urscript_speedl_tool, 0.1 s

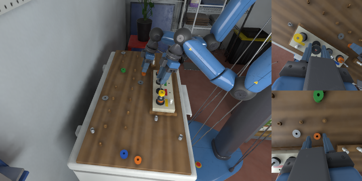R 67 585 827, -24 97 -1, -3 0 100, 41. L 143 508 626, -28 96 -9, -28 1 96, 34. Base. Camera 654, 2 69 73, 100 -2 0

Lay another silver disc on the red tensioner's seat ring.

speedl(in_tool([0.000, 0.000, 0.000, 0.00, 0.00, 0.00]), a=5) # right
rq_move(144) # right
speedl(in_tool([0.003, 0.001, 0.003, 0.00, 0.00, 0.00]), a=5) # left
rq_move(179) # left
set_base([0.000, 0.000, 0.00])
